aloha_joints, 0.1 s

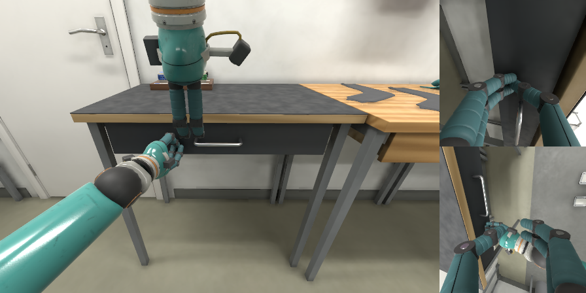R joints 136 31 -108 105 -95 60 103, 478 46 834, 33 0 -95, -94 -3 -33, 26, tips 0 -22 145, 12 21 146, -12 21 146. L joints 33 10 -12 88 -29 -15 -141, 640 128 698, 97 -19 -18, 18 -3 98, 0, tips 0 3 143, 12 -2 143, -12 -4 146. Torso joints 392. Base. Head 0 29. Camera 187 0 944, 88 0 -48, 0 -100 0
[0.567, 0.173, -0.207, 1.530, -0.503, -0.269, -2.463, 0.00, 0.000, 0.003, 0.143, 0.012, -0.002, 0.143, -0.012, -0.004, 0.146, 2.366, 0.535, -1.881, 1.828, -1.666, 1.055, 1.797, 0.21, 0.000, -0.022, 0.145, 0.012, 0.021, 0.146, -0.012, 0.021, 0.146, 0.392, 0.000, 0.000, 0.000, 0.000, 0.498]

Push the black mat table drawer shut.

[0.600, 0.178, -0.205, 1.493, -0.497, -0.254, -2.457, 0.00, 0.000, 0.007, 0.143, 0.012, -0.005, 0.146, -0.012, -0.006, 0.146, 2.364, 0.535, -1.881, 1.825, -1.666, 1.054, 1.794, 0.20, 0.000, -0.022, 0.145, 0.012, 0.021, 0.147, -0.012, 0.021, 0.146, 0.392, 0.000, 0.000, 0.000, -0.002, 0.498]
